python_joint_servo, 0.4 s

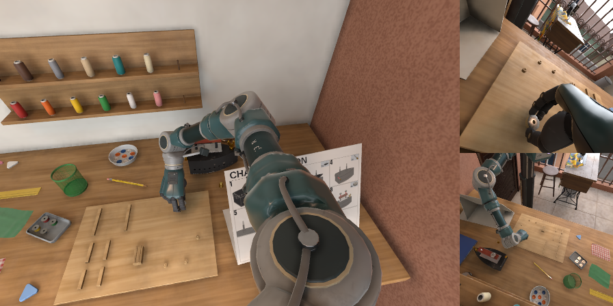R joints 74 55 -114 60 135 -76 -132, 456 -358 33, -1 0 -100, -50 87 1, 19, tips 15 30 124, 24 64 125, 6 64 125, -10 41 57, -21 40 52. Torso joints 780. Base. Head -60 45. Camera 95 -76 704, 36 -61 -71, -86 -51 0
arm.servo_j([1.292, 0.962, -1.981, 1.050, 2.355, -1.320, -2.296])
arm.gripper.move(0.019)
arm.move_thumb(0.015, 0.030, 0.124)
arm.move_index(0.024, 0.064, 0.125)
arm.move_middle(0.006, 0.064, 0.125)
arm.move_ring(-0.010, 0.041, 0.057)
arm.move_little(-0.021, 0.040, 0.052)
torso.move(0.780)
base.move(0.000, 0.000, 0.000)
head.move(-1.039, 0.779)

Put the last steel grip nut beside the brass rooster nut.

arm.servo_j([1.404, 1.064, -1.963, 1.174, 2.323, -1.368, -2.176])
arm.gripper.move(0.004)
arm.move_thumb(0.016, 0.039, 0.122)
arm.move_index(0.023, 0.060, 0.124)
arm.move_middle(0.006, 0.059, 0.123)
arm.move_ring(-0.010, 0.042, 0.056)
arm.move_little(-0.021, 0.041, 0.051)
